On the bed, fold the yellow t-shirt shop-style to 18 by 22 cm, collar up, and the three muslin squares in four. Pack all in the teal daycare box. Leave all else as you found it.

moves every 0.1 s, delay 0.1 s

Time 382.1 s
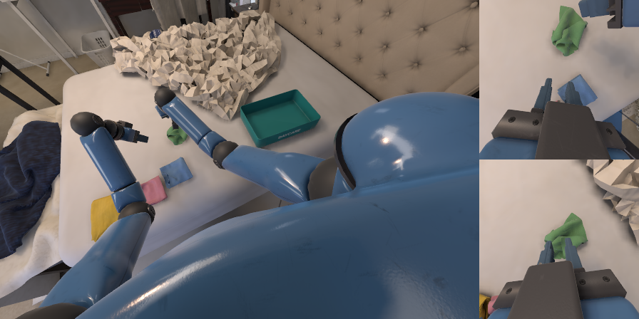C561 R412652399467582547582500557025e489619318 L391647356511590542597500474029e418634270

R500524500e500520500 L500525500e500520500
R500521500e500520501 L500521500e499519501
R500521500e500520501 L500520500e499519502
R500522500e500520500 L500521500e499520501
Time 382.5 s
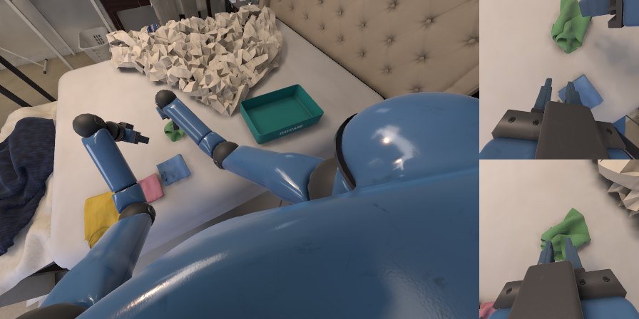C561 R412654399467582547582500557025e489619317 L392649356511590542597500474029e419635270

R500521500e500520500 L500521500e499519501
R500521500e500520500 L500521500e499519501
R500520500e500520501 L500520500e499519502
R500518500e499520501 L500518500e499519503
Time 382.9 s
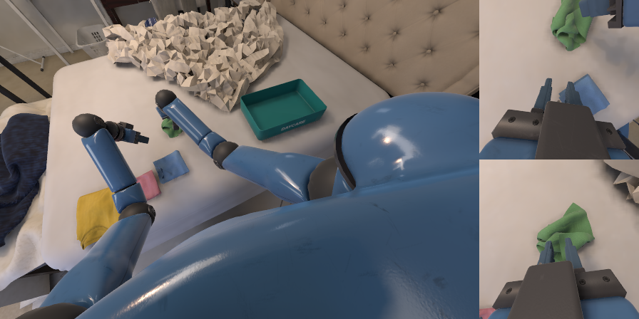C561 R412654399467582547582500557025e489619317 L391649356511590542597500474029e419635270

R500512500e499516501 L500512500e498515503
hold
hold
L501501499
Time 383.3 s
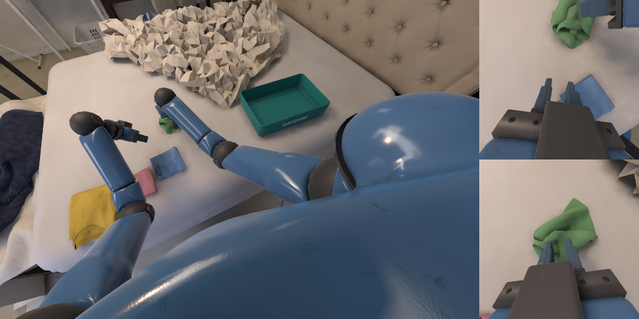C561 R412652398467582547582500557025e489619317 L391646356511590542597500474029e418634270

hold
hold
R499503501
R499504501500501499500
